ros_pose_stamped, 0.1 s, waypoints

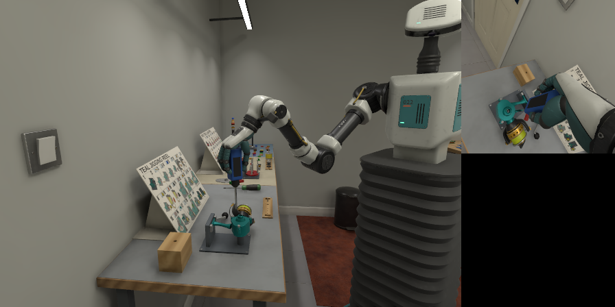R 591 -321 1066, -1 -1 -100, 96 -27 -1, 36, tips 13 21 124, 21 71 125, 4 72 125, -13 72 122, -28 69 109. Base. Camera 1112 338 1300, -59 -78 -21, -79 61 -2
pose: {position: {x: 0.5906, y: -0.3210, z: 1.0659}, orientation: {x: -0.796, y: -0.605, z: 0.007, w: 0.002}}
gripper: {position: 0.0356}
thumb: {thumb_x: 0.0129, thumb_y: 0.0210, thumb_z: 0.1243}
index: {index_x: 0.0206, index_y: 0.0712, index_z: 0.1250}
middle: {middle_x: 0.0036, middle_y: 0.0720, middle_z: 0.1254}
ring: {ring_x: -0.0126, ring_y: 0.0720, ring_z: 0.1220}
little: {little_x: -0.0278, little_y: 0.0688, little_z: 0.1089}
base: {forward: 0.0000, left: 0.0000, turn_left: 0.000}

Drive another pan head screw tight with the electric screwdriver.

pose: {position: {x: 0.5664, y: -0.2932, z: 1.0670}, orientation: {x: -0.908, y: -0.419, z: 0.012, w: 0.001}}
gripper: {position: 0.0199}
thumb: {thumb_x: 0.0148, thumb_y: 0.0610, thumb_z: 0.1083}
index: {index_x: 0.0195, index_y: 0.0488, index_z: 0.1175}
middle: {middle_x: 0.0038, middle_y: 0.0593, middle_z: 0.1203}
ring: {ring_x: -0.0117, ring_y: 0.0649, ring_z: 0.1200}
little: {little_x: -0.0277, little_y: 0.0687, little_z: 0.1088}
base: {forward: -0.0003, left: -0.0003, turn_left: 0.000}
